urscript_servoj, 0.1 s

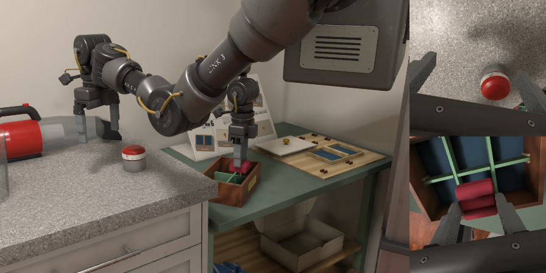R joints 68 31 -110 115 -69 -30 -13, 358 -209 886, 0 0 -100, 8 -100 0, 49. L joints 42 -12 -10 70 -5 -113 20, 626 97 1019, 0 0 -100, 0 -100 0, 110. Torso joints 904. Base. Camera -72 866 1339, 43 -84 -31, -89 -46 1
servoj([1.1800, 0.5431, -1.9159, 2.0048, -1.1975, -0.5320, -0.2342]) # right
rq_move(143) # right
servoj([0.7324, -0.2045, -0.1699, 1.2169, -0.0925, -1.9730, 0.3481]) # left
rq_move(0) # left
set_torso([0.904])
set_base([0.000, 0.000, 0.0000])

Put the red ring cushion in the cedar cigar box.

servoj([1.1603, 0.5422, -1.9183, 1.9798, -1.1770, -0.5434, -0.2632]) # right
rq_move(146) # right
servoj([0.7333, -0.2045, -0.1693, 1.2149, -0.0925, -1.9722, 0.3477]) # left
set_base([0.000, 0.000, 0.0003])
